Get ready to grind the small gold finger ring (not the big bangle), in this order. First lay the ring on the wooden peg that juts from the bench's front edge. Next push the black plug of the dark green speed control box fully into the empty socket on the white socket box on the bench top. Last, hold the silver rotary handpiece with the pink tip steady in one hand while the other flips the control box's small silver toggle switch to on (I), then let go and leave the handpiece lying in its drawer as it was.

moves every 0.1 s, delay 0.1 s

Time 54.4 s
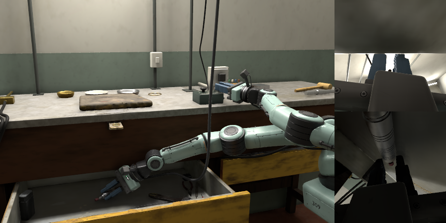C513 R440643518419558493554572457021e560590521 L553548581433489573426518435017e597561463

L492502508
L495501504
hold
hold
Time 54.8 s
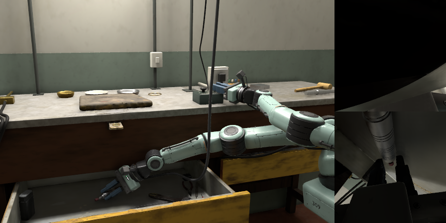C513 R440643518419558493554572457021e560590521 L551549583433489574426517435017e599563466

hold
hold
hold
hold
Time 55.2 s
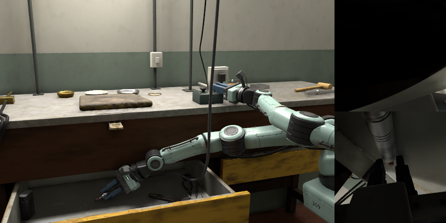C513 R440643518419558493554572457021e560590521 L551549583433489574426517435017e599563466

hold
hold
hold
L500500500500500500483
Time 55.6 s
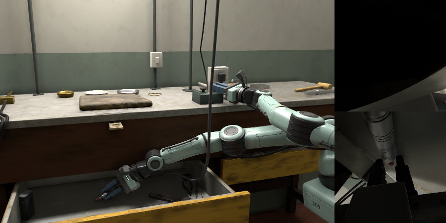C513 R440643518419558493554572457021e560590521 L551549583433489574426517435017e599563466

hold
L499500500
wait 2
L499500501495500498500
L498500503488500496500
